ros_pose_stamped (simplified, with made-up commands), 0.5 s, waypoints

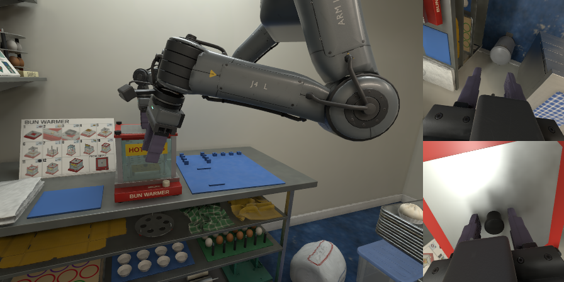R 631 -180 285, 0 0 -100, -68 73 0, 48. L 295 226 319, 35 0 -94, -70 66 -26, 42. Base. Camera -27 654 482, 36 -90 -25, -93 -38 5
right_pose: {position: {x: 0.6308, y: -0.1800, z: 0.2846}, orientation: {x: -0.364, y: 0.931, z: 0.002, w: 0.000}}
right_gripper: {position: 0.0480}
left_pose: {position: {x: 0.2952, y: 0.2257, z: 0.3186}, orientation: {x: -0.403, y: 0.898, z: -0.072, w: 0.161}}
left_gripper: {position: 0.0417}
base: {forward: 0.0000, left: 0.0000, turn_left: 0.000}

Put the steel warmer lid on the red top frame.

right_pose: {position: {x: 0.6015, y: -0.1840, z: 0.3241}, orientation: {x: -0.364, y: 0.931, z: -0.004, w: 0.039}}
left_pose: {position: {x: 0.2953, y: 0.2257, z: 0.3188}, orientation: {x: -0.403, y: 0.898, z: -0.072, w: 0.161}}
base: {forward: -0.0001, left: -0.0002, turn_left: 0.000}
